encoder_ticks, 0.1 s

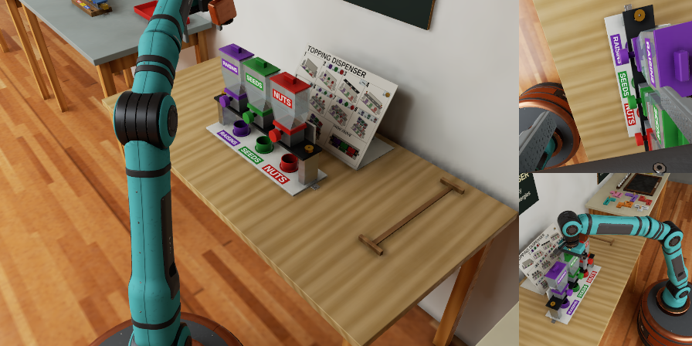R joints -48 17 56 -1 105 134, 557 548 428, 3 1 -100, 100 7 3, 110. Base. Camera -52 -683 1000, 41 65 -64, 83 -56 -4
1502,2242,2688,2041,3242,3569,110,0,0,2048

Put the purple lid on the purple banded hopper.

1494,2233,2695,2042,3245,3576,110,0,0,2048
